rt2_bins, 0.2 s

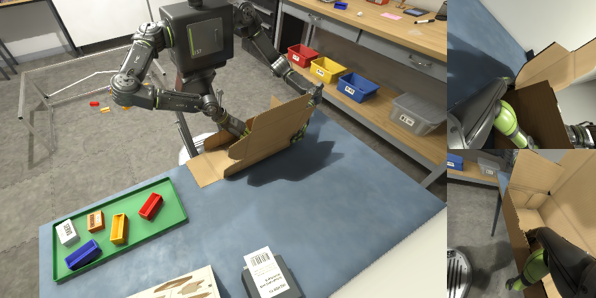R 419 -38 24, -19 6 -98, 62 78 -8, 96, tips 16 -8 123, 21 106 124, 4 107 125, -12 107 122, -28 104 102. L 526 139 95, -18 -98 -2, -94 17 31, 96, tips 15 24 116, 21 -118 117, 4 -118 118, -12 -118 114, -28 -115 94. Base. Camera 1061 -405 760, -61 29 -74, 47 88 -4

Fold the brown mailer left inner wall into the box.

0 128 128 128 128 128 128 1 128 128 128 128 128 128 128 127 128 128 128 128 128 128 128 128 128 128 128 128 128 0 129 130 128 128 127 127 128 127 127 128 127 127 128 128 128 128 128 128
